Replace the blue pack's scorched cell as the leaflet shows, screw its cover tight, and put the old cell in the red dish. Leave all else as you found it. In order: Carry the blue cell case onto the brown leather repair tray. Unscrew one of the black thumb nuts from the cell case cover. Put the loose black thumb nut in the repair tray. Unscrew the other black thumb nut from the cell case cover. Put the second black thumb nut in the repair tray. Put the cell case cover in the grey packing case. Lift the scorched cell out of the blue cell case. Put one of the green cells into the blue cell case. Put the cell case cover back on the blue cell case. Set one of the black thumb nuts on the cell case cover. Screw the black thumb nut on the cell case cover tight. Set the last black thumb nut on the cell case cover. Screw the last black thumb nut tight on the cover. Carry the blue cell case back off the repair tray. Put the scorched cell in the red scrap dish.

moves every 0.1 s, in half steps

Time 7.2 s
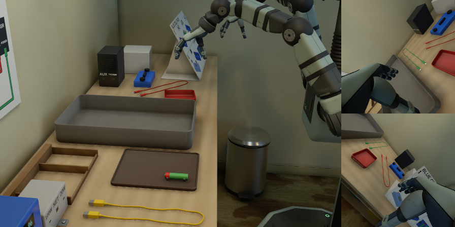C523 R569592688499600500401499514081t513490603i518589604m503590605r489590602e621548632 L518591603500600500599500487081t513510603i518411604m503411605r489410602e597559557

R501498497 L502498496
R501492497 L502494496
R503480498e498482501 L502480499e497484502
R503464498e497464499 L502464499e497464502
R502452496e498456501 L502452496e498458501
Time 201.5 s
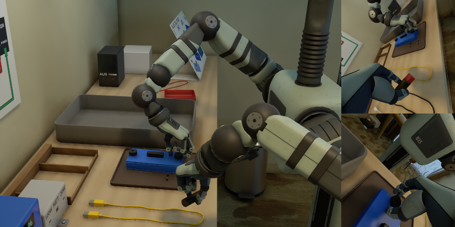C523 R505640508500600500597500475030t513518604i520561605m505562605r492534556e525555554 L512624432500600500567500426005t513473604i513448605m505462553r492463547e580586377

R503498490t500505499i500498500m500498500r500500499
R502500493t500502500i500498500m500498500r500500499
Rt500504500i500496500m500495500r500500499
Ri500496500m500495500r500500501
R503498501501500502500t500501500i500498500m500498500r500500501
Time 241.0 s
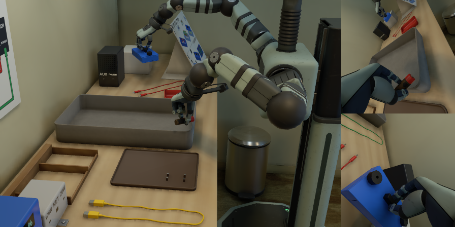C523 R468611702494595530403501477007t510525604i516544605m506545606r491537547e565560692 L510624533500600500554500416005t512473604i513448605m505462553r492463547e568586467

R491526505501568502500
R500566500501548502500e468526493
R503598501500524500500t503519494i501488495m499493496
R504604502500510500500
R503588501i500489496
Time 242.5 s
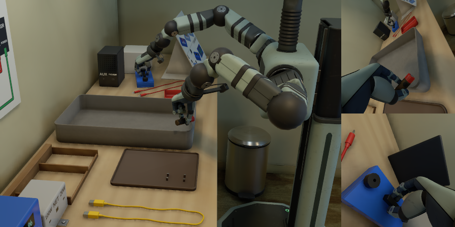C523 R467641702502595531400500508017t510519604i521547604m505552606r491536548e556571692 L510624533500600500554500416005t513473604i513448605m505462553r492463547e568587467

Rt503497500i500519500r501498505
Rt502500500i499517500r500498506
Rt501503500i498511500r500499504
R501498502t501503500
R503486501i499502501
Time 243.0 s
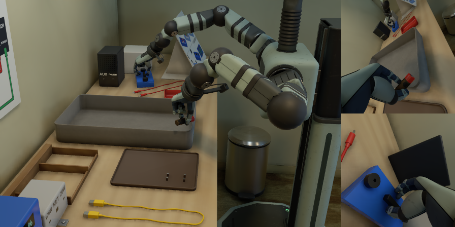C523 R467641702502595531400500508030t512520604i519566604m505558606r492534555e556571692 L510624533500600500554500416005t513473604i513448605m505462553r492463547e568587467

R503472501t500502500i500497501r500500501
R502458499t500501500i501493501
R502454499i501492501
R503470501
hold
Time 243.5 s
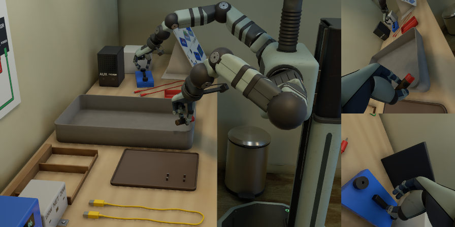C523 R468632702502595531400500507025t513521604i520558606m505558606r492534555e557567691 L510624533500600500554500416005t513473604i513448605m505462553r492463547e568587467

hold
hold
R518486492496500500500 L503498528
R538472482491500501500 L502498559
R555460475485500502500 L503498584
R566454470480500502500e558490535 L504498600
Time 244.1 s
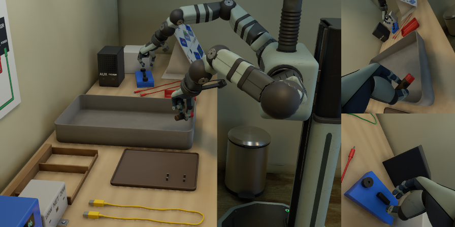C523 R475627698502597525400500508024t513521604i520558606m505558606r492534555e565564695 L510624544500600500554500416005t513473604i513448605m505462553r492463547e563579471

R575448465479500501500 L503496610
R577444461477500500500 L502496617
R575446462478500502500 L502498617t501485495
R568452466481500500500 L502498617e432448594
R555460472486498499500 L502498617e437458602
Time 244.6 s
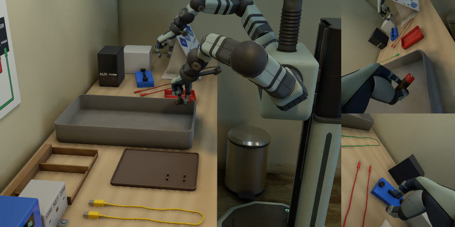C523 R494613688500600506400500508024t513521604i520558606m505558606r492534555e583563703 L510624576500600499554499416005t513473604i513448605m505462553r492463547e545561492

R541470478488498500500 L502498617e446464609
R523484488493500500500 L502498617
L502496617
L501496616
L502498613500502500500
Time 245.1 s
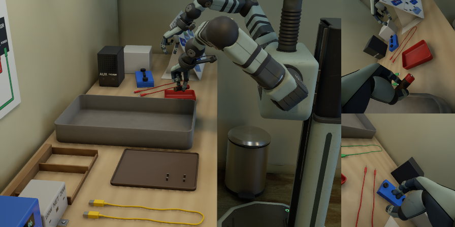C523 R500609686500600500400500507024t513521604i520558606m505558606r492534555e588563705 L509623609500600499554499416005t513473604i513448605m505462553r492463547e534552524

L503498615e485504611
L504498612
L503504610
L503514598
L502532566
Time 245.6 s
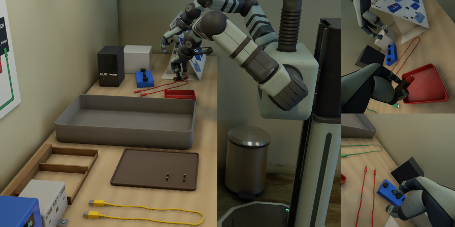C523 R500609686500600500400500507024t513521604i520558606m505558606r492534555e587563705 L509625640500600499553499415005t513473604i513448605m505462553r492463547e533555554

L501546530
L500532507503500501500
hold
L502498496
hold
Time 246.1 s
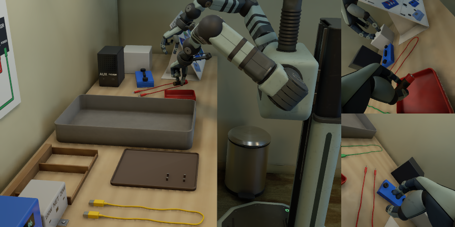C523 R499609686500600500400500507024t513521604i520558606m505558606r492534555e587563705 L509631644500600500553500415005t513473604i513448605m505462553r492463547e532558559

hold
hold
R501498495 L500498496
R501496495 L500498493
hold
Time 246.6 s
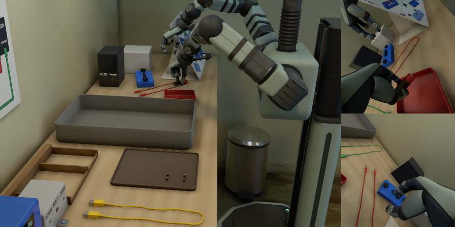C523 R499609685500600500400500507024t513521604i520558606m505558606r492534555e587563705 L509631644500600500553500415005t513473604i513448605m505462553r492463547e532558559

hold
hold
L502514499
R502498496 L502528499
L502536499
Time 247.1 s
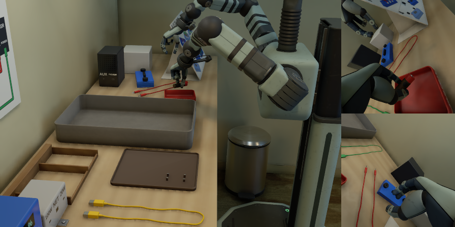C523 R500609685500600500400500507024t513521604i520558606m505558606r492534555e587563705 L509635644500600500553500415005t513473604i513448605m505462553r492463547e531560559

L502538499
L502536499
L502532499e487526505
L503528498
L501524497
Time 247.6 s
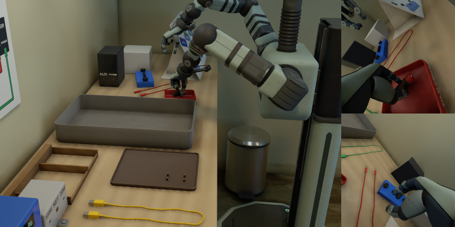C523 R500609685500600500400500507024t513521604i520558606m505558606r492534555e587563705 L509644644500600500553500415005t513473604i513448605m505462553r492463547e528565561

L503518498
L502514499
hold
hold
L501502497
hold
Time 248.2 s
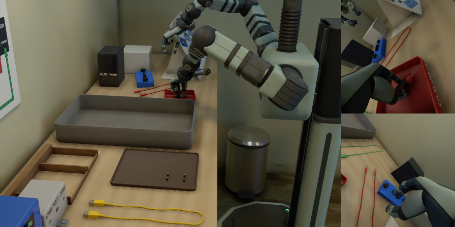C523 R500609685500600500400500507024t513521604i520558606m505558606r492534555e587563705 L509647644500600500553500415005t513473604i513448605m505462553r492463547e527567562

L502498499
hold
hold
hold
Lt500487496i502513496
Lt500494499i501505499
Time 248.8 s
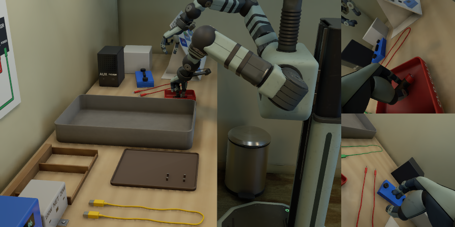C523 R500609685500600500400500507024t513521604i520558606m505558606r492534555e587563705 L509647644500600500553500415005t512473604i513448605m505462553r492463547e527567562

Lt500501500i500499500
L501500497
hold
Lt501501500i500499500
Lt500502500i500498500
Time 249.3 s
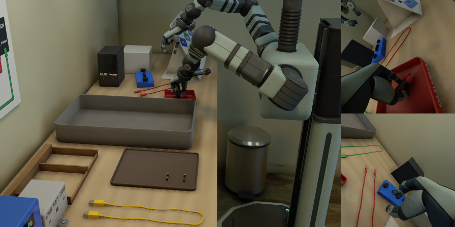C523 R500609685500600500400500507024t513521604i520558606m505558606r492534555e587563705 L509647644500600500553500415008t513475604i513446605m505462552r492463547e527567562

Lt500507500i500493500m500500502r500501502
Lt500509500i500491500m500501504r500502505
Lt500509500i499491500m500500505r500502505
Lt500506500i499493501m500500505r500502505
Lt500502500i499495501m500500505r500501504
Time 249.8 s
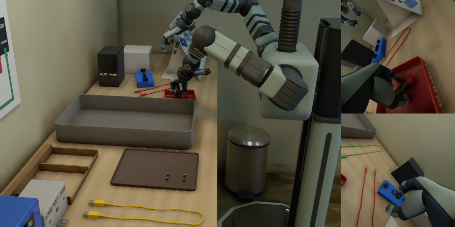C523 R500609685500600500400500507024t513521604i520558606m505558606r492534555e587563705 L509647644500600500553500415022t513485604i512437605m505463558r492466553e527567562

Lt500499500i500499500m500501505r500500504
Lt501493499i501504499m500501503r500500502
Lt501486498i502511498m500500499r500500499
Lt501482496i502517497m500500497r500500497
L503498498
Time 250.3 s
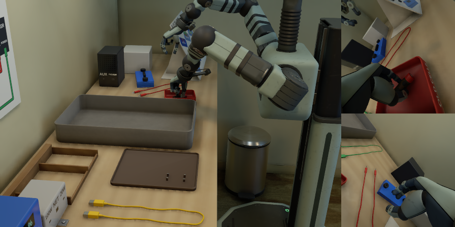C523 R499609685500600500400500507024t513521604i520558606m505558606r492534555e587563705 L509648644500600500553500415005t513473603i514446604m505463560r492466553e527567562

L502480496t499509502i499493502m500500502r500500502
L502460496t499512502i498491502m500500502
L501432497t499513502i498491501
L501412497t500505501i499497500m500500501
L502410499t501500500i500501500m500500501
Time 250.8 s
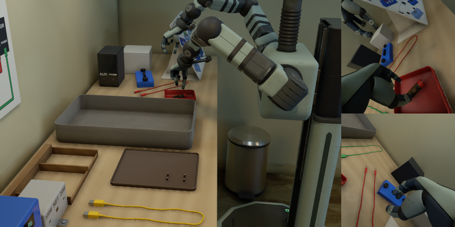C523 R500609685500600500400500507024t513521604i520558606m505558606r492534555e587563705 L509631644500600500553500415021t512484605i512438605m505464561r492466556e531560559

L501420497t500498500
L501450497
Lt500499500
L502498499
hold
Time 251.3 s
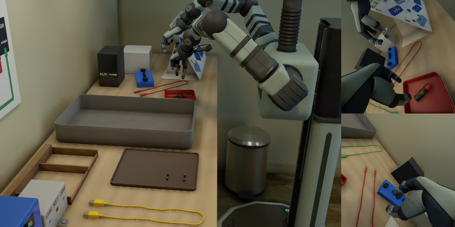C523 R499609685500600500400500507024t513521604i520558606m505558606r492534555e587563705 L509623644500600500553500415018t513482605i512439606m506464562r492466556e534554558

hold
hold
hold
hold
hold
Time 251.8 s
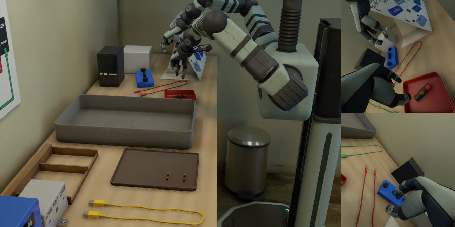C523 R500609685500600500400500507024t513521604i520558606m505558606r492534555e587563705 L509623644500600500553500415018t513482605i512439606m506464562r492466556e535554558

hold
hold
hold
hold
hold
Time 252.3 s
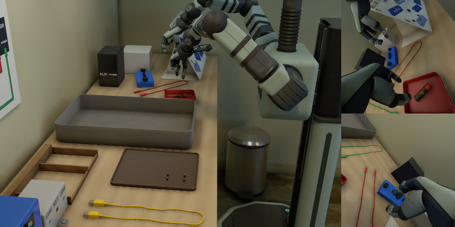C523 R500609685500600500400500507024t513521604i520558606m505558606r492534555e587563705 L509623644500600500553500415018t513482605i512439606m506464562r492466556e534554558

done
